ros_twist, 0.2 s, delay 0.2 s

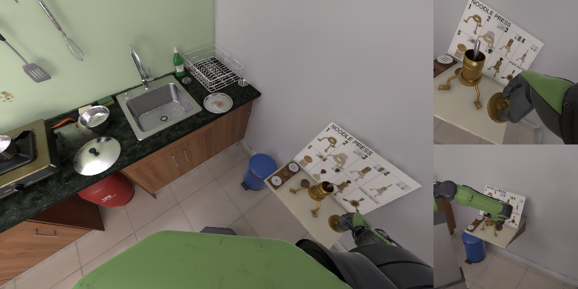R 240 -508 170, 5 8 -100, 60 -80 -3, 24, tips 14 28 124, 23 66 125, 6 67 125, -10 42 56. Base. Camera 118 4 918, 54 4 -84, 7 -100 0

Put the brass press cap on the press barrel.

twist: {linear: {x: 0.118, y: -0.115, z: 0.141}, angular: {x: -0.55, y: -0.21, z: -0.70}}
gripper: {position: 0.009}
thumb: {thumb_x: 0.000, thumb_y: 0.000, thumb_z: 0.000}
index: {index_x: 0.000, index_y: 0.000, index_z: 0.000}
middle: {middle_x: 0.000, middle_y: 0.000, middle_z: 0.000}
ring: {ring_x: 0.000, ring_y: 0.000, ring_z: 0.000}
cmd_vel: {linear: {x: 0.000, y: 0.000}, angular: {z: 0.00}}
